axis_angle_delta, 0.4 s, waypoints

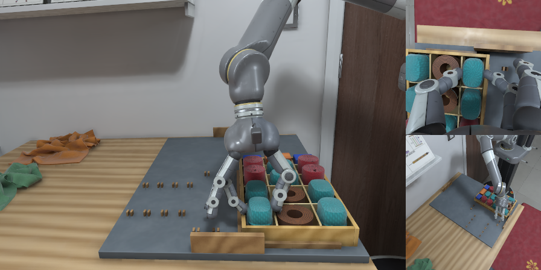R 538 367 84, -12 32 -94, 98 16 -7, 44, tips 0 -35 176, 30 95 176, 0 32 177, -30 104 173. Camera 504 932 423, 23 -92 -31, -97 -22 -6

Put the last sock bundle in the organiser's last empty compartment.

position: 0.0 0.0 -0.1; rotation: -0.21 0.14 -0.97 0.5; gripper: 5.3; thumb: 0.0 -0.5 0.0; index: 0.0 0.1 0.0; middle: 0.0 0.5 0.1; ring: 0.0 -0.1 0.0
